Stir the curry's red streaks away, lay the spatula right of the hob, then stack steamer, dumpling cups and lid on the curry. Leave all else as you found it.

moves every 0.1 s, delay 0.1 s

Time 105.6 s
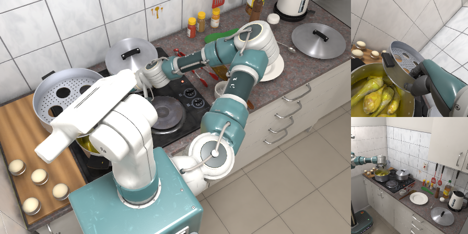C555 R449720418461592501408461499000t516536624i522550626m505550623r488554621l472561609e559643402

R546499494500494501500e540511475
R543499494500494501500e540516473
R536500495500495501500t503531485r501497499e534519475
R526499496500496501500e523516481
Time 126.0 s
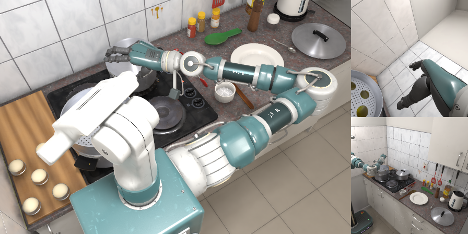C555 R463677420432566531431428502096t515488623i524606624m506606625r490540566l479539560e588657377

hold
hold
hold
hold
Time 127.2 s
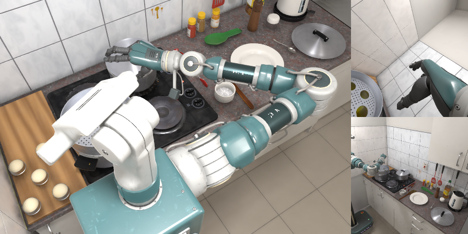C555 R462677421432566531431427503096t515488623i524606624m506606625r490540566l479539560e588658377

R489495506495503506500
R486494510493504509500
R483494514491505511500
R480495516489506512500
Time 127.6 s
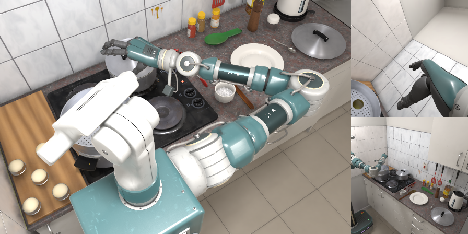C555 R457675426425560528442420514096t515488623i524606624m506606625r490540566l479539560e585664381

R477495518488506513500e481525517
R473497519486507513500e475530519
R469501519483508513500
R464505518482507512500
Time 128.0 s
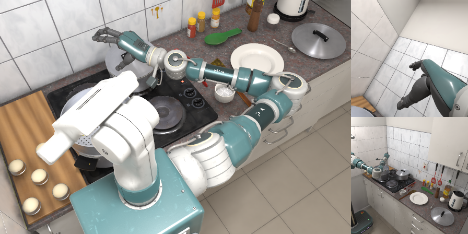C555 R446674434417550524460416538096t515488623i524606624m506606625r490540566l479539560e574675390

R459509516481507510500
R453513512479506507500
R447517506479505504500
R442520499479504501500
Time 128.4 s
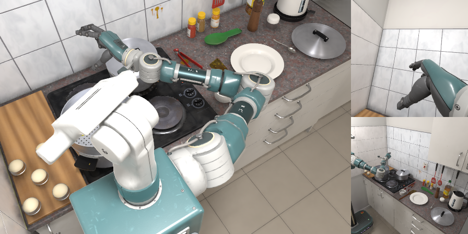C555 R425680440413547516473429565096t515488623i524606624m506606625r490540566l479539560e554684401

R439523490479503497500
R437526482480502493500
R437528474483501489500
R440531468485501485500e436491510
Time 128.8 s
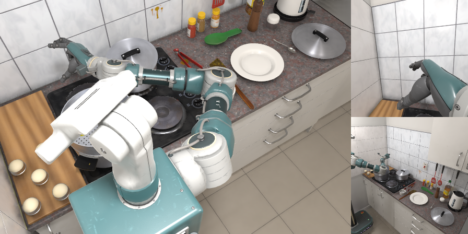C555 R398692433419558503470454583096t515488623i524606624m506606625r490540566l479539560e528686408

R447534463488500481500e437482507
R456534461491500477500e438479502
R465532461494499475500e442476498
R473529461497499475500e445474494
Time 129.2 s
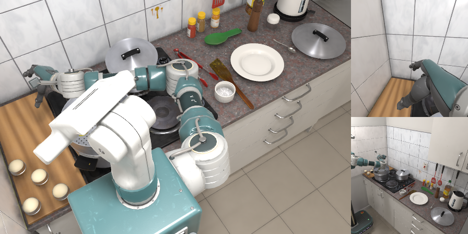C555 R379708416441581492459478588096t515488623i524606624m506606625r490540566l479539560e501677409

R481524464500499476500e450472491
R488520468501499476500e454473488
R494515473502500478500e458474486
R498511477503500480500e464477485
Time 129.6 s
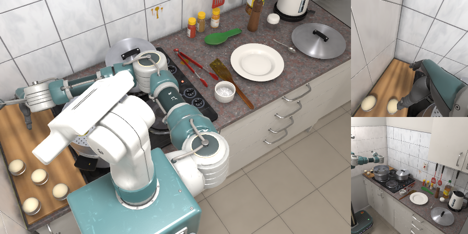C555 R374718403473596493453493588096t515488623i524606624m506606625r490540566l479539560e481666404

R501507481504500483500e469481485
R502505485504500486500e474483486
R503503489503501489500e479486488
R503501491503501491500e485490490
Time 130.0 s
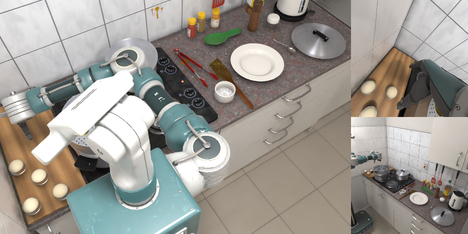C555 R375721396494600498453499588096t515488623i524606624m506606625r490540566l479539560e470658399

R502499494502500494500e489494493
hold
hold
R501500499500500500500
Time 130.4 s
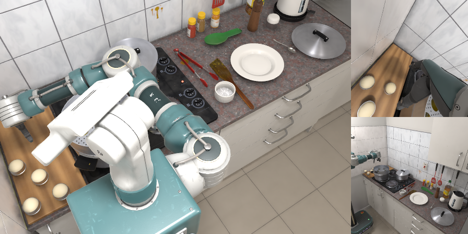C555 R376721395500600500453500588096t515488623i524606624m506606625r490540566l479539560e468656397

hold
hold
R500499498
hold
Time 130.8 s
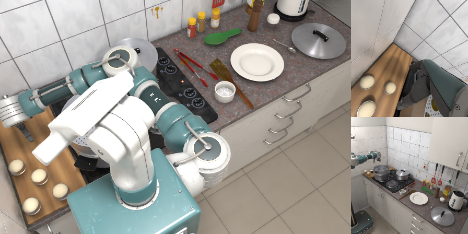C555 R376721395500600500453500588096t515488623i524606624m506606625r490540566l479539560e468656397

hold
R501499499
hold
hold
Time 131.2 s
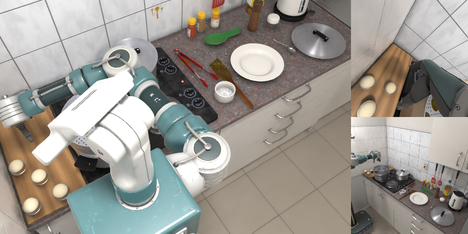C555 R376721395500600500453500588096t515488623i524606624m506606625r490540566l479539560e468656397

hold
hold
hold
hold
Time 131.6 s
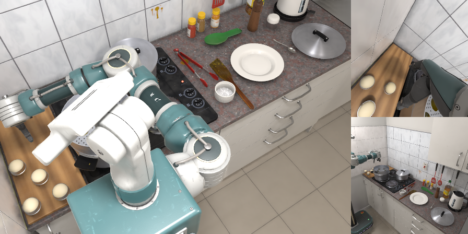C555 R376721395500600500453500588096t515488623i524606624m506606625r490540566l479539560e468656397

hold
hold
hold
hold
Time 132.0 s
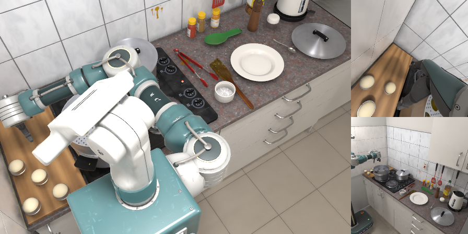C555 R376721395500600500453500588096t515488623i524606624m506606625r490540566l479539560e468656397

hold
hold
hold
hold
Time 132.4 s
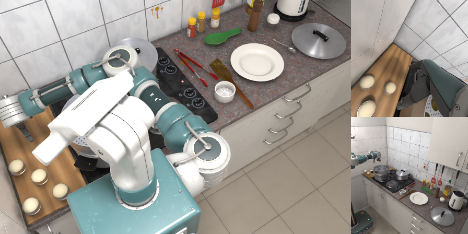C555 R376721395500600500453500588096t515488623i524606624m506606625r490540566l479539560e468656397

hold
hold
hold
hold
